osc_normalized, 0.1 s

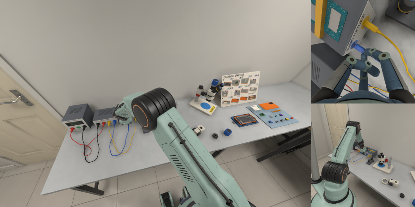R 579 300 817, 41 0 -91, -91 1 -41, 15, tips 0 28 100, 8 7 147, -6 6 146. Base. Camera 53 192 1498, 70 -16 -70, -22 -98 0

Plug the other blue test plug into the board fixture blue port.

[0.000, 0.000, 0.000, 0.000, 0.000, 0.000, 0.82, 0.000, 0.000, -0.006, 0.006, -0.008, -0.001, 0.004, -0.020, -0.006, 0.000, 0.000, 0.000]
